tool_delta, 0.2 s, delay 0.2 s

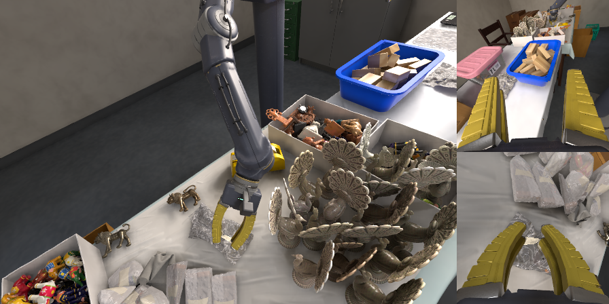R -98 585 251, -41 69 -59, -91 -35 22, 27. L 708 364 1155, -43 31 -85, -88 9 47, 110. Camera 613, -11 71 69, 99 15 0

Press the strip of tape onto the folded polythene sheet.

R499500501499500499505 L500500500500500500501
